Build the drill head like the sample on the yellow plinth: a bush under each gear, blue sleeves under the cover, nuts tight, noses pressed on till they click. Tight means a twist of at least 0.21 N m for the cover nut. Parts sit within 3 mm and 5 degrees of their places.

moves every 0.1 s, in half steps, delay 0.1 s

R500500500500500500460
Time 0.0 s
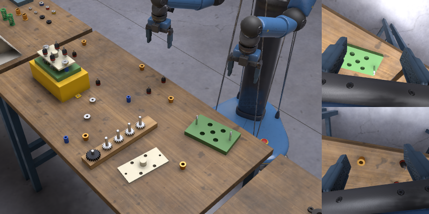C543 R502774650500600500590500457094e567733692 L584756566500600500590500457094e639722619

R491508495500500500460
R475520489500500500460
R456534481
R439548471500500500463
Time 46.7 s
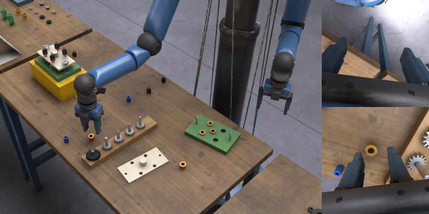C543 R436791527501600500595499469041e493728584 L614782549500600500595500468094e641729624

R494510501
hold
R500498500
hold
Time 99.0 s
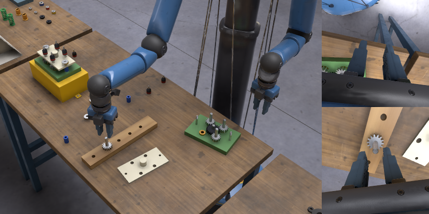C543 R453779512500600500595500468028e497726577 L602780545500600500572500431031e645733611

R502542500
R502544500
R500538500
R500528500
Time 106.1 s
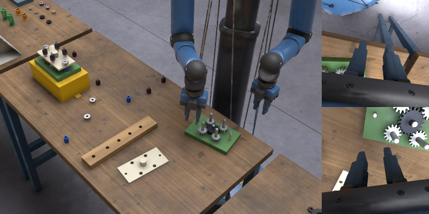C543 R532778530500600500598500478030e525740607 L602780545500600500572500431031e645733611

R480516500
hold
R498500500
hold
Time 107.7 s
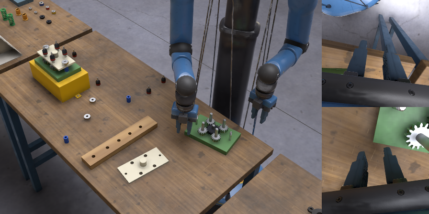C543 R526794529500600500598500478030e524752608 L602792545500600500572500431031e645746611

hold
R474500499500502500504
R446498498
R420496497500502500500
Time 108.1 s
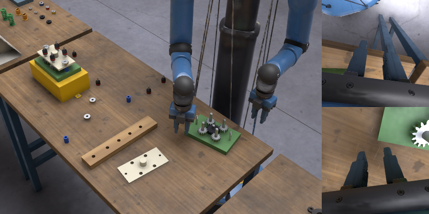C543 R522794529500600500597500477030e524752608 L602792545500600500572500431031e645746611

R402494495
R394494494500502500500
R392494494500504500500
R392496496
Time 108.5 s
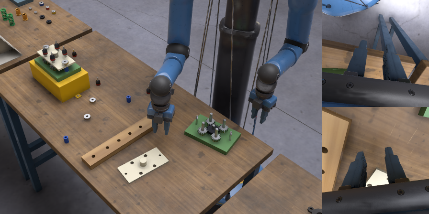C543 R501793528501600500597499476034e521752605 L602792545500600500572500431031e645746611

R392494496500502502500
R392494494500502502500
R390494494500504502500
R390494496
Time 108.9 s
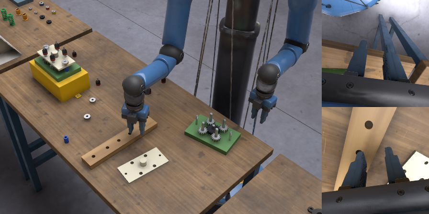C543 R474792527501600500596499473034e512749595 L602792545500600500572500431031e645746611

R392494496500502502500
R392494494500504502500
R392494494
R392494494500502502500
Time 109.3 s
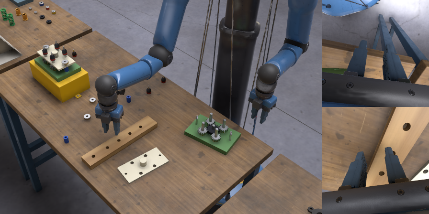C543 R453791526501600500596499471034e503746589 L602792545500600500572500431031e645746611

R392494496502502502500
R392494494500504502500
R394494494
R400496495500502500500
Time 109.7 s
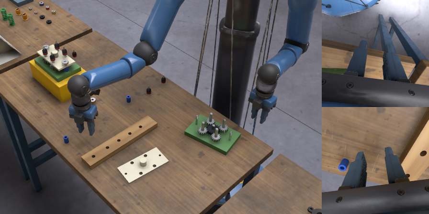C543 R429790525501600500595499469034e489737581 L602792545500600500572500431031e645746611

R410500496500502502500
R434508497500502502500
R460514498
R484508498
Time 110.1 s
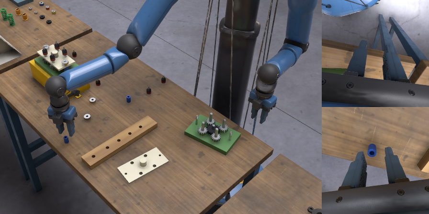C543 R412791525501600500595499468034e474725575 L601792545500600500572500431031e645746611

hold
hold
R500500500
R500504500
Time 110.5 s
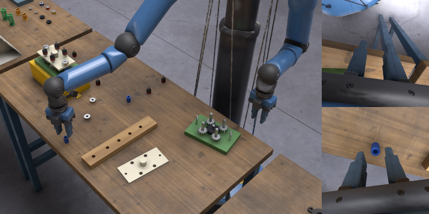C543 R411792525500600500595500468034e472723574 L602792545500600500572500431031e645746611

R500518498
R500532498 L500500500
R500536498
R500530500
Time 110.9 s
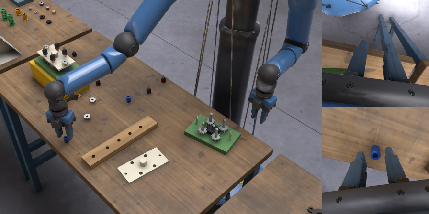C543 R411797524500600500595500468034e471722574 L602792545500600500572500431031e645746611

R500516500
R500504500
hold
R500500500500500500466
hold
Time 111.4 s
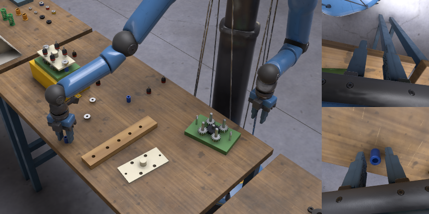C543 R411800524500600500595500468034e470720573 L602792545500600500572500431031e645746611

hold
hold
hold
hold
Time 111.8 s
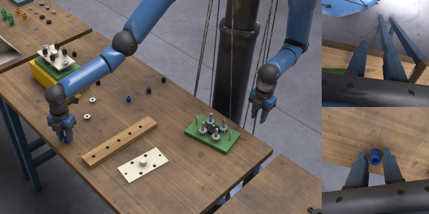C543 R411800524500600500595500468017e470720573 L602792545500600500572500431031e645746611

hold
hold
R502494502 L500496500
R502482502e502488502 L500482500e502484500
R500466500e500466500 L500466500e502466500
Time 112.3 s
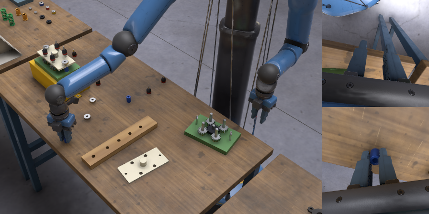C543 R411800524500600500595500468017e471721573 L602792545500600500572500431031e645746611

R500452500e500458500 L500454500e500458498
R502448500e504464502 L500450500e500458498
R500452500e502462502 L500452500e500460498
R500462500e500460500 L502462502e502460500
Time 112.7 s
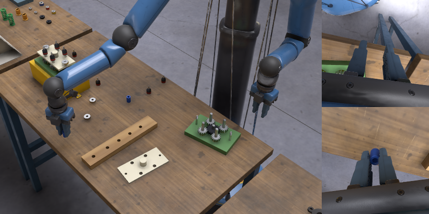C543 R411790524500600500595500468017e471713573 L601782545500600500572500431031e645738611

R500474500e496456498 L502474500e504460502
Re498472498 L500490500e502476502
hold
hold
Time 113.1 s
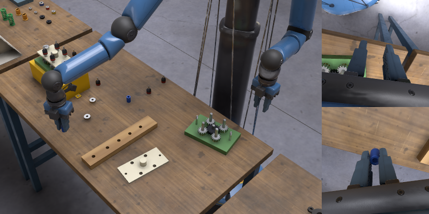C543 R411784524500600500595500468017e470705573 L602777545500600500572500431031e645730611

hold
hold
B500502500
B498510500
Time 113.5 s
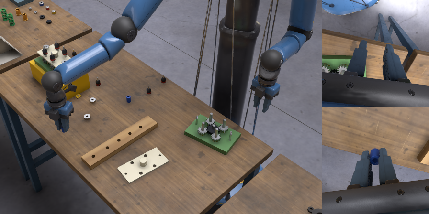C543 R411785524500600500595500468017e470705573 L602777545500600500572500431031e645731611

B496523500
B495533500
R512490499 B495535500
B495529501
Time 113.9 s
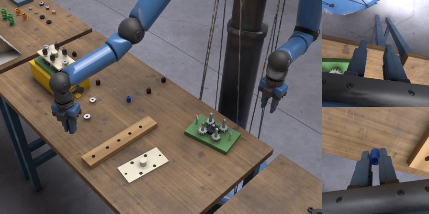C543 R423785522501600500595500468017e483705571 L614777543500600500572500431031e658731609

B497515501
hold
hold
hold
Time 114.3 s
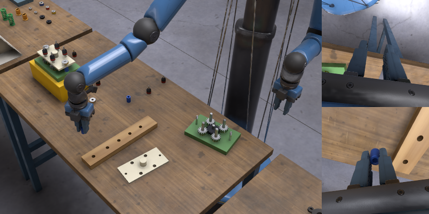C543 R429783521499600500595501468017e488705570 L620777542499600500572501431031e662731608

hold
hold
hold
hold
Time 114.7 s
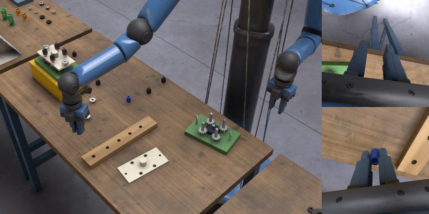C543 R426785522501600500595499468017e486705570 L617777543500600500572500431031e661731608

hold
hold
R518502502
R552498500500498500500
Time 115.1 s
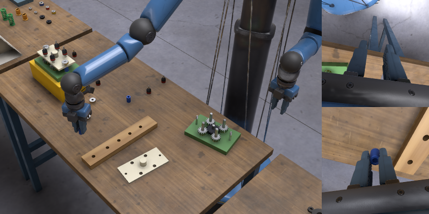C543 R429785521501600500595500468017e489708571 L617777543500600500572500431031e661731608

R589494500500496500500
R609488500500496500500
R615490501500494500500
R613494500
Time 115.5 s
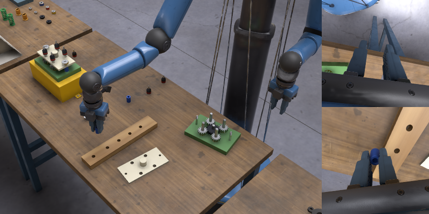C543 R447783521500600500596500471017e501719577 L618777542500600500572500431031e661731608

R608496502500496498500
R606496502500494498500
R611496500500494498500
R613494500500496498500
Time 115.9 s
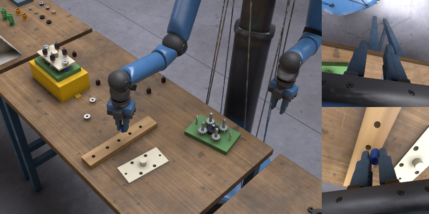C543 R471782522500600500597500475017e517729585 L618777543500600500572500431031e661731608

R613492500500496498500
R611492500500496498500
R611494500500496498500
R609496500500494498500
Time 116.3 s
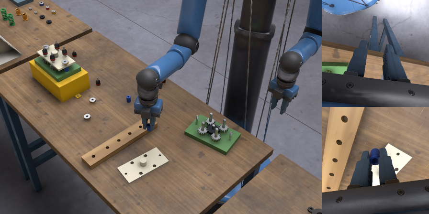C543 R496780522500600500597500478017e529734592 L618777543500600500572500431031e661731608

R609496500
R611494500500496500500
R611492500500494500500
R611492500500494498500
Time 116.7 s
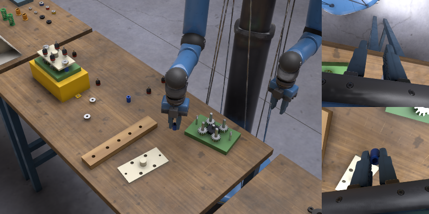C543 R520779522500600500598500481017e536736598 L618777543500600500572500431031e661731608

R611494498500496498500
R611494498500496498500
R611496500500496498500
R611496500500496498500
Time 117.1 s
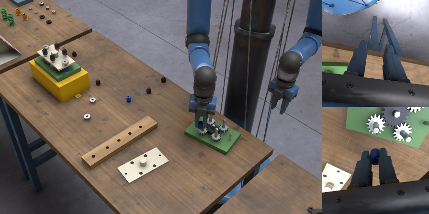C543 R544777522500600500599500485017e540736600 L618777543500600500572500431031e661731608

R605500500500496498500
R597506499500496498500
R571512498500496498500
R542516499
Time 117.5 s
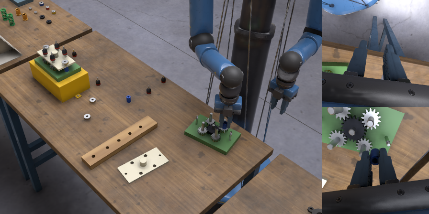C543 R566778522500600500599500488017e544736598 L618777543500600500572500431031e661731608

R520512498
hold
hold
hold
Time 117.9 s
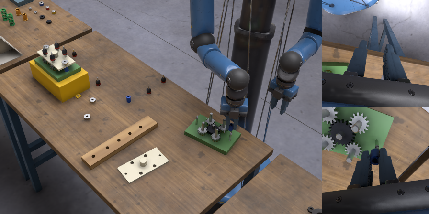C543 R570780522501600500599499488017e546735597 L618777543500600500572500431031e661731608

hold
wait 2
R502500500
hold
hold
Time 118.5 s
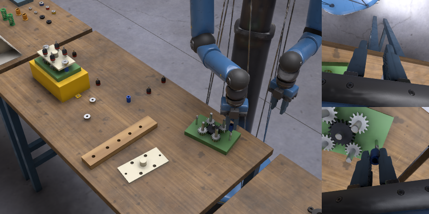C543 R570780522501600500599499488017e546735597 L618777543500600500572500431031e661731608

hold
R502504498500500502500
R504512498
R504516498
R502514500
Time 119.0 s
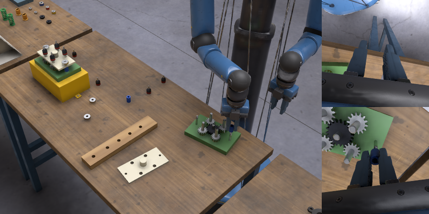C543 R571783522500600500599500488017e546735597 L618777543500600500572500431031e661731608

R500508500
hold
hold
hold
R500514500
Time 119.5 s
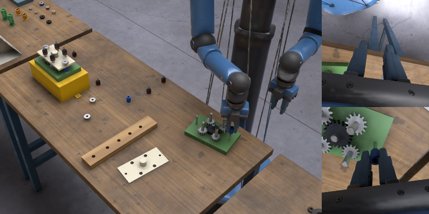C543 R571784522500600500599500489017e546735597 L618777543500600500572500431031e661731608

R500530500
R500540502
R500542502
R500534500
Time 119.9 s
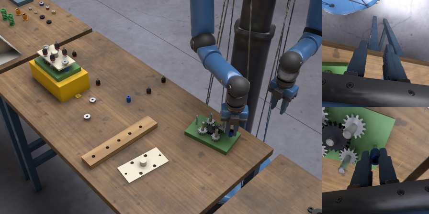C543 R571789522500600500599500489017e546736597 L618777543500600500572500431031e661731608

R500522500
R500510500
hold
hold
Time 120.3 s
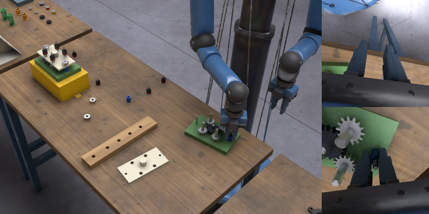C543 R570795522500600500599500489017e546736598 L618777543500600500572500431031e661731608

R500500500500500500510
R500500500500500500508
hold
hold
R500494500
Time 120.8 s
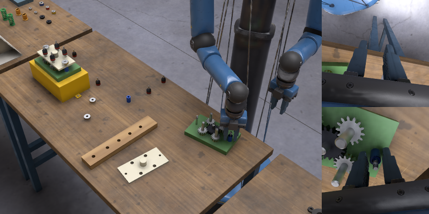C543 R570795522500600500599500489027e546736598 L618777543500600500572500431031e661731608

R500474500
R498452502500500500507
R489434507
R478428514
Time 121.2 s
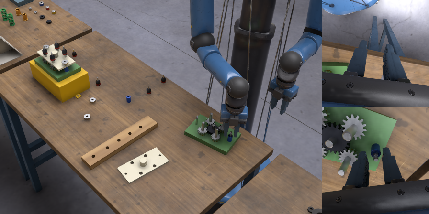C543 R570788522500600500599500489027e546736598 L618777543500600500572500431031e661731608

R459446526502502500500
R439472538502504500500
R420492547500506500500
R411504555500506500500
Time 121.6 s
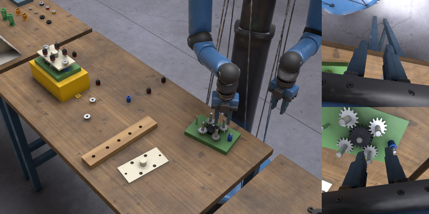C543 R559778528500600500599500486034e543736603 L618777542500600500572500431031e661731608

R409510556500504502500
R409510556500504502500
R409510556502506502500
R409512554502506502500
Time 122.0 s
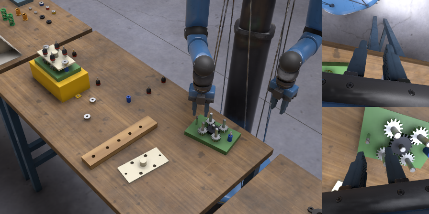C543 R539780541501600500598499483034e540737618 L618777543500600500572500431031e661731608

R407512554500506502500
R407512556500506502500
R407514556500504502500
R407514554500504502500
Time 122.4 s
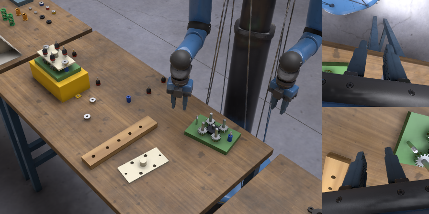C543 R519782553500600500598499478034e544736627 L618777543500600500572500431031e661731608

R407512554502506502500
R407512554502506502500
R407512556500506502500
R407512556500506502500
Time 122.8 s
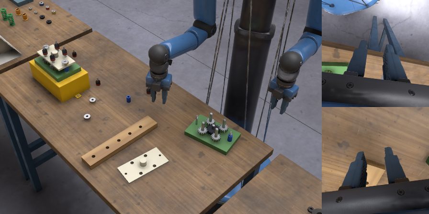C543 R499785565501600500597499474034e550736627 L618777543500600500572500431031e661731608

R407512554502504502500
R407514554502504502500
R410514552502506502500
R418516547
